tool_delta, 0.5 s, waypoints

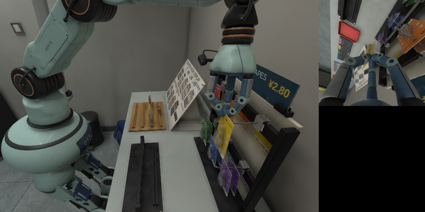R 153 208 307, -4 98 -22, 100 5 2, 0, tips 0 -8 146, 5 4 146, -6 4 146. Base. Camera 530, -1 53 85, 100 2 0

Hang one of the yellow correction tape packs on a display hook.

R503520509494500500507t500515491i482488487m517489488 B500500500
